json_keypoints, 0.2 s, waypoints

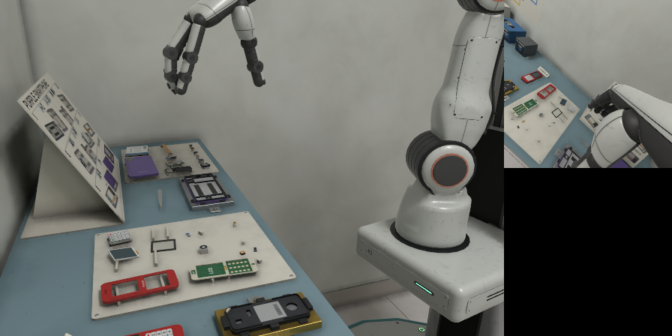R 500 -158 277, 0 0 -100, 100 0 0, 136, tips 21 -16 175, 30 148 177, 6 149 178, -18 150 173, -40 147 146. Base. Camera 818 600 394, -43 -84 -34, -89 46 -1
{"arm": {"points": [499.5, -157.9, 397.4, 421.5, -158.3, 277.3, 577.8, -158.3, 277.5], "thumb": [21.3, -15.5, 175.3], "index": [29.9, 148.5, 177.0], "middle": [5.6, 149.2, 177.9], "ring": [-17.8, 149.7, 172.7], "little": [-39.9, 147.0, 145.9]}, "base": [0.0, 0.0, 0.000]}

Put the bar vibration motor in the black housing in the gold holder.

{"arm": {"points": [500.0, -158.8, 396.9, 421.8, -158.8, 276.9, 578.1, -158.8, 276.9], "thumb": [21.2, -15.5, 175.3]}, "base": [-11.0, 22.1, 0.000]}
